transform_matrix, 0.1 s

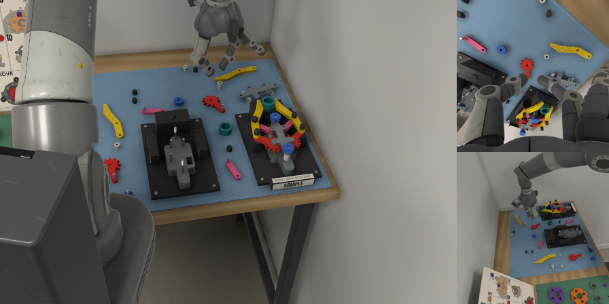R 676 -124 912, 1 -1 -100, 75 -66 1, 18, tips 0 -22 175, 30 121 160, 0 19 177, -30 121 160. Base. Camera -353 -259 1658, 70 6 -71, 14 -99 5
matrix: 0.664 0.748 0.011 0.676 0.748 -0.664 -0.010 -0.124 0.000 0.015 -1.000 0.912; gripper: 0.018; thumb: 0.000 -0.022 0.175; index: 0.030 0.121 0.160; middle: 0.000 0.019 0.177; ring: -0.030 0.121 0.160
base: 0.000 0.000 0.000

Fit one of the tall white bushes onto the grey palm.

matrix: 0.610 0.792 0.027 0.717 0.792 -0.610 -0.017 -0.130 0.003 0.032 -0.999 0.882; gripper: 0.023; thumb: 0.000 -0.024 0.176; index: 0.030 0.125 0.156; middle: 0.000 0.023 0.178; ring: -0.030 0.125 0.156
